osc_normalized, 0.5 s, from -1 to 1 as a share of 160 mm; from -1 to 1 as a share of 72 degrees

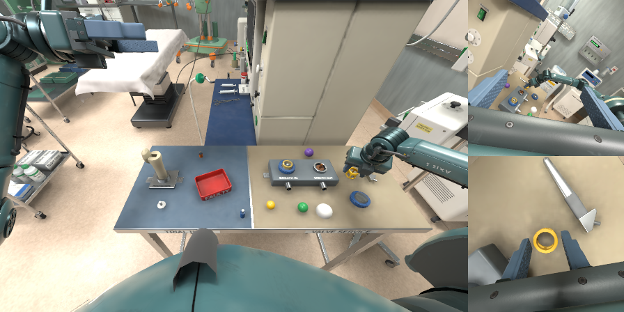R 451 -503 31, 27 -20 -94, -56 -83 2, 45. L 501 90 448, 6 -100 -7, -92 -9 39, 110. Base. Head -9 46. Camera 109 -12 536, 69 -10 -72, -15 -99 0

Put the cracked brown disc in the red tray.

[0.025, 0.125, 0.418, 0.000, -0.001, 0.028, 0.23, 0.000, 0.000, 0.000, 0.000, 0.000, 0.000, -1.00, 0.000, 0.000, 0.000, 0.000, 0.000]
